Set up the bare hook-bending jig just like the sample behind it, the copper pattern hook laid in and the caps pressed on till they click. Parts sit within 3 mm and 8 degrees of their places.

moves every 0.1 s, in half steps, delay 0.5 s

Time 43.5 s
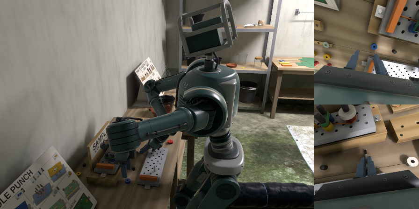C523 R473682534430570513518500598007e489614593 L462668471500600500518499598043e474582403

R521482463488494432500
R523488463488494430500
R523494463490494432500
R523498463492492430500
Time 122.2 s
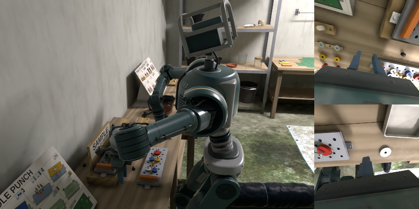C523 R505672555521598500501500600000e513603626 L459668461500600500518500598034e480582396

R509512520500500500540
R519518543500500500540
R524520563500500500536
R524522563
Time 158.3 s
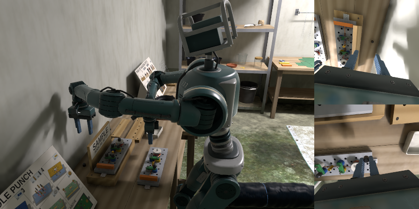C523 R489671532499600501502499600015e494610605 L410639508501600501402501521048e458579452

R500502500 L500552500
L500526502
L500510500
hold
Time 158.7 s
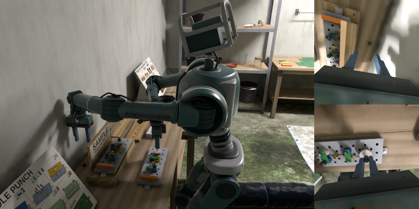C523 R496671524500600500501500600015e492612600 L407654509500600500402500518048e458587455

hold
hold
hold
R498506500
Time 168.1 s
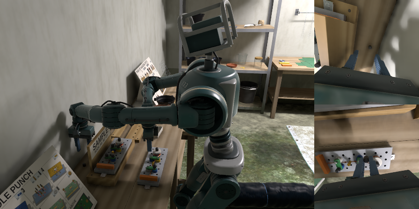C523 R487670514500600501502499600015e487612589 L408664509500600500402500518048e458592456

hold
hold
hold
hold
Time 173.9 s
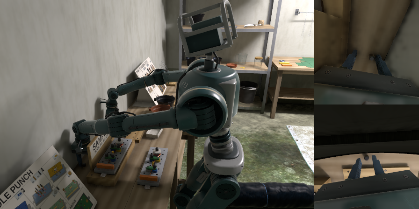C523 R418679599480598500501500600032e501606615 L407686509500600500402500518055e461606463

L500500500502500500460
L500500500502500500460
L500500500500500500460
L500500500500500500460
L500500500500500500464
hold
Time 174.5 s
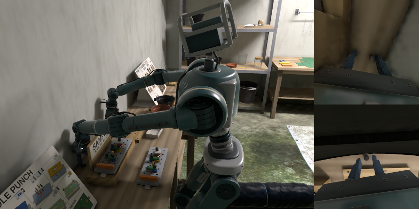C523 R418679599479598500501500600032e501606615 L407686509500600501402500518049e461606463

hold
hold
L500494500
L500484500
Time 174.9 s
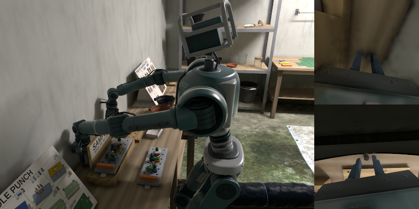C523 R418679599479598500501500600032e501606615 L407686509500600501402500518018e460606463

L498470500
L500458500
L500450500
L500448500
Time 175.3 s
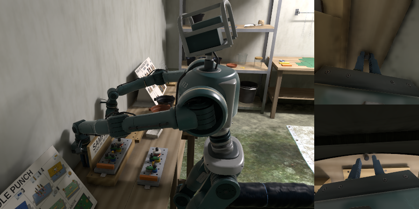C523 R418679599479598500501500600032e501606615 L407686509500600501402500518015e460605463

L500450498
L500450500e496464490
L500450500
L500452500
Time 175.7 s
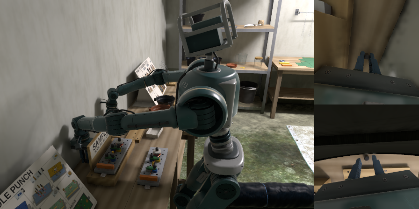C523 R418679599479598500501500600032e501606615 L407676510500600501402500519015e459600460

L500450500
L500442500
L500434500
L500432500
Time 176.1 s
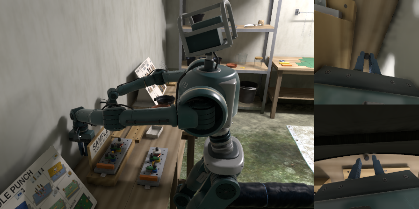C523 R418679599479598500501500600032e501606615 L407667509500600500402500519015e458593457

L506434498500504500500
L520440495500510500500
L544452489500522500500
L571468484500536498500
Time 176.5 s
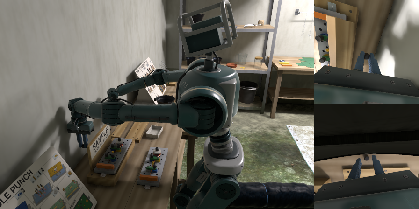C523 R418679599479598500501500600032e501606615 L407653509500600501402500519015e458586455

L591484479500548498500
L599496475498552498500
L603506475498554498500e512484440
L603516477500554498500
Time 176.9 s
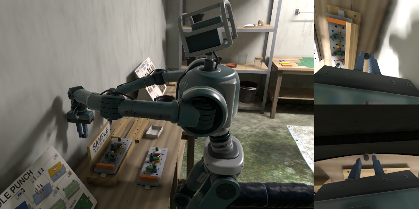C523 R418679599479598500501500600032e501606615 L412642508499600501404499527015e458579449

L603526477500552498500
L603538475500552498500
L603546475500554498500
L601550477500554498500
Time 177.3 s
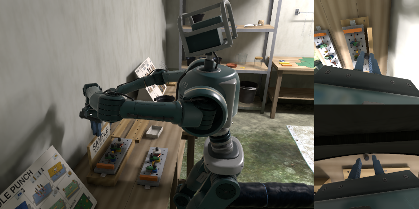C523 R418679599479598500501500600032e501606615 L432640504499600500420500560015e460574435

L603554477498552500500e502514488
L601556477500552500500
L593556479500548500500
L579554481500540498500
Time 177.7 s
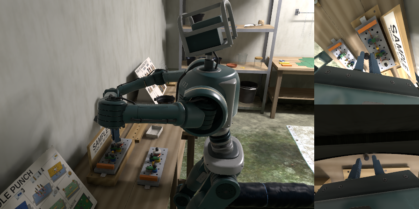C523 R418679599479598500501500600032e501606615 L454647499500600501449499586015e463576425

L559552486500530498500
L538548491500520500500
L520540497500510500500
L506532498
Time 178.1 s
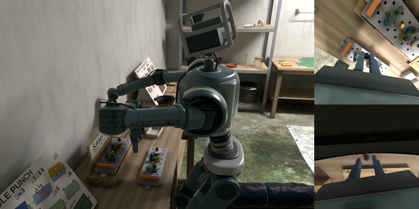C523 R418679599479598500501500600032e501606615 L475659494499600500485500599015e463581423

L500522500
L500510500
hold
hold
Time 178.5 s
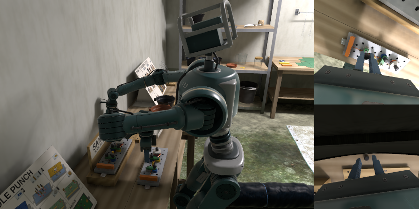C523 R418679599479598500501500600032e501606615 L485670492500600500501500600015e462587425

hold
hold
R500516500 L500504500
R500532498 L500510500
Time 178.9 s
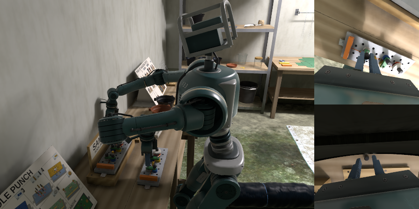C523 R418679599479598500501500600032e501606615 L485672492500600500501500600015e461589426

R500532498 L500514500
R500522500 L500516502
L500516500
R500504500 L500514500
L500512500
L500514500
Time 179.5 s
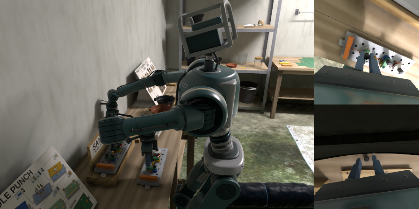C523 R418683598480598500501500600032e501609613 L485674492500600500501500600015e461590426

hold
hold
L500506498500500498500e500496504
L500500498
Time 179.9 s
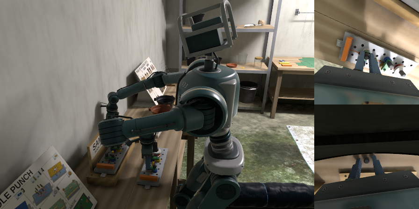C523 R418685598479598500501500600032e500610613 L485676492500600500501500600015e461592426

hold
L500500500
hold
hold
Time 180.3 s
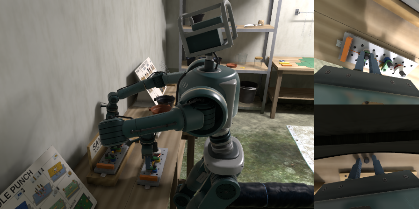C523 R418685598479598500501500600032e500609613 L484676492500600500501500600015e461591427

R500500500500500500468 L500500500500500500525
hold
hold
hold
hold
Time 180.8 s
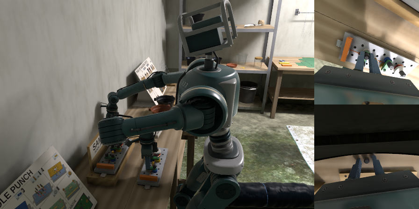C523 R418685598479598500501500600032e500609613 L484676492500600500501500600015e461591427

hold
R500488500 L500488500
R500468500 L500466500
R504458494 L498456494
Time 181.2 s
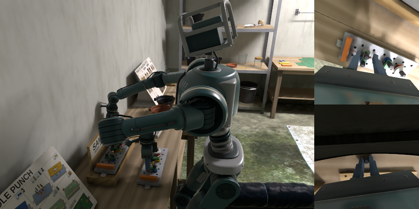C523 R418685598479598500501500600015e500609613 L484676492500600500501500600040e461591427

R515460482 L493460480
R531468461 L487468456
R552472436 L478474429
R569474416 L471480409
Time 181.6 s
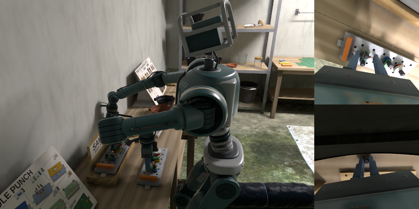C523 R418682598479598500501500600015e501608614 L485673492500600501501499600040e461589426

R575478408e519484521 L469484401
R577482407 L473486405498500500500
R579484407 L479488421
R577484407 L482490443
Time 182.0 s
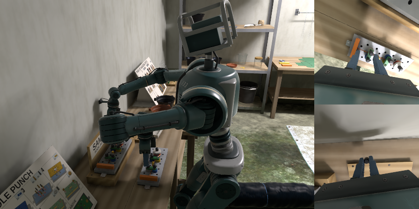C523 R425674590479598500501500600015e505604619 L482665483500600501501499600040e467584414

R577486407 L487492464
R577490407e481504483 L493494480
R577492407e473506475 Le506494496
R577494407e467512467
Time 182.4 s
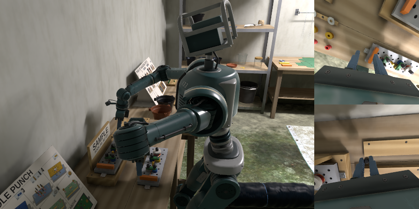C523 R444670568479598501501500600015e508602622 L476662462500600501501499600040e483582392

R577496407e461518455 L500500500
R577498407e458522447
R577500407e454526432
R577500407e453528420
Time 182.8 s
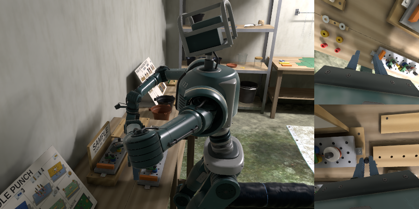C523 R459668551479598500501500600015e504603618 L474661458500600500501500600040e489582388

R577500407e455530410
R573502414
R558504428
R544506447
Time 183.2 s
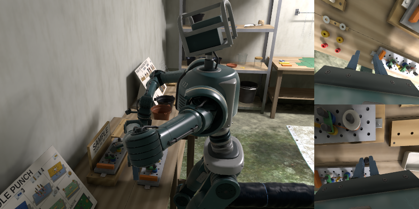C523 R476667532479598500501500600015e495608606 L474661458500600500501500600040e488582388

R527508467
R515512482
R506518492
R502516498
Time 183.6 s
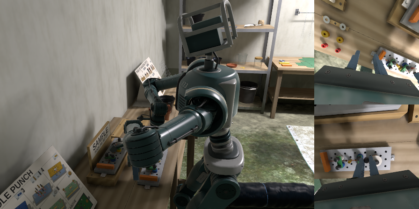C523 R491667514480598500501500600015e487615588 L474661458500600500501500600040e489582388

R500508500
hold
hold
hold
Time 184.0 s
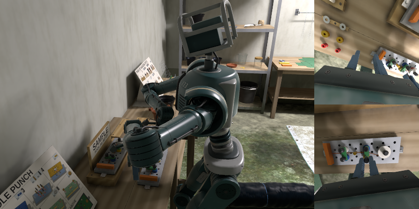C523 R495671509480598500501500600015e486618582 L474661458500600500501500600040e489582388

hold
R500504500500500504500
R500510500
R500514500500500504500
R500518502
R500516500
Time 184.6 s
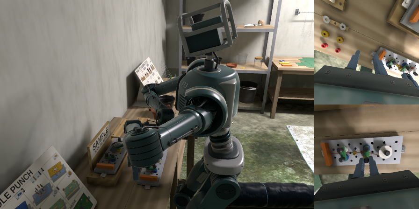C523 R495671509480598500501500600015e487618582 L474661458500600500501500600040e489582388

R500514500
R500514500
R500516502
R500516502
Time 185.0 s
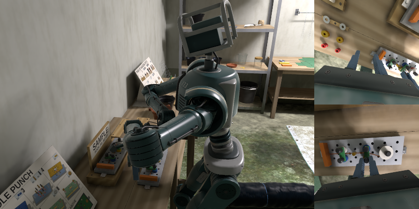C523 R495674509477597500501501600015e487620582 L474661458500600500501500600040e489582388

R500514502
R502508502
R502504502
R500502502
